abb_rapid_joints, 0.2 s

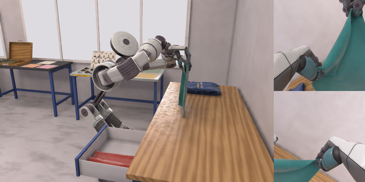R joints 147 41 -77 123 56 -85 73, 693 -24 1267, 49 7 -87, 86 13 49, 0, tips 22 47 154, 30 67 156, 5 63 154. L joints 122 53 -58 134 51 -104 72, 660 187 1145, 34 5 -94, -93 -14 -35, 0, tips 23 -43 154, 31 -63 155, 7 -61 154. Torso joints 323. Base. Camera 1033 -1717 1587, -38 87 -31, 92 40 0
T_ROB_R: MoveAbsJ [147.2,41.2,-76.6,123.0,56.4,-85.5,73.1], vmax, fine, tool0;
T_ROB_R: g_MoveTo 0.0;
T_ROB_R: Set_thumb [22.3,46.6,154.0];
T_ROB_R: Set_index [29.9,67.2,156.2];
T_ROB_R: Set_middle [5.2,63.0,153.9];
T_ROB_L: MoveAbsJ [121.8,53.4,-57.8,134.0,51.0,-104.5,72.5], vmax, fine, tool0;
T_ROB_L: g_MoveTo 0.0;
T_ROB_L: Set_thumb [23.3,-43.3,154.4];
T_ROB_L: Set_index [31.2,-63.2,155.2];
T_ROB_L: Set_middle [7.3,-60.8,154.1];
Set_torso [322.5];
Set_base [0.0,0.0,0.0];

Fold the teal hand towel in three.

T_ROB_R: MoveAbsJ [145.2,41.2,-77.4,123.4,56.0,-85.3,73.4], vmax, fine, tool0;
T_ROB_R: Set_thumb [26.3,84.7,136.4];
T_ROB_R: Set_index [28.4,39.1,143.5];
T_ROB_R: Set_middle [6.6,52.3,148.2];
T_ROB_L: MoveAbsJ [119.7,54.1,-58.6,134.0,51.4,-103.0,72.6], vmax, fine, tool0;
T_ROB_L: Set_thumb [26.1,-82.7,137.4];
T_ROB_L: Set_index [27.7,-37.6,142.9];
T_ROB_L: Set_middle [7.0,-51.0,148.5];
Set_torso [321.6];
